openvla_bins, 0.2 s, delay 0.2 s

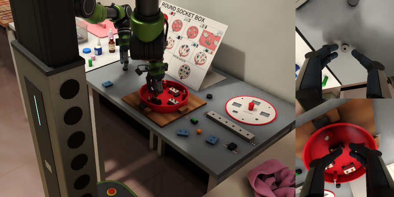R 28 -28 1465, -5 76 65, -38 -62 69, 15, tips 0 -14 144, 12 18 147, -12 18 146. L -109 -169 1712, -2 80 60, 17 59 -79, 33, tips 0 26 146, 12 -24 147, -12 -24 147. Base. Camera 836, 1 -84 -55

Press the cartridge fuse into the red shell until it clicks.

128 123 125 128 128 128 60 128 126 129 128 128 128 128 128 128 128 128 128 128 128 128 66 128 128 128 128 128 128 128 128 128 128 128 128
